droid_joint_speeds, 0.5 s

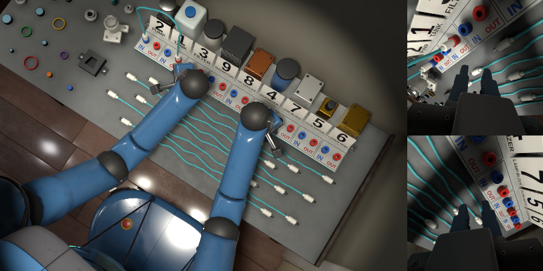R joints -14 24 92 -17 -112 -61, 574 -150 99, 11 -24 -96, 92 -35 19, 24. L joints -16 23 91 -26 -109 -48, 579 169 100, 16 39 -91, -78 -52 -36, 23. Torso joints 641. Base. Camera 274 -115 1497, 14 9 -99, 52 -86 0

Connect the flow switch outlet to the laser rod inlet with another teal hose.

[0.26, -0.06, -0.33, -0.70, 0.25, -0.90, 0.75, -0.35, 0.32, -0.90, -0.36, -0.03, -0.57, 0.75, 0.000, 0.000, 0.000, 0.000]
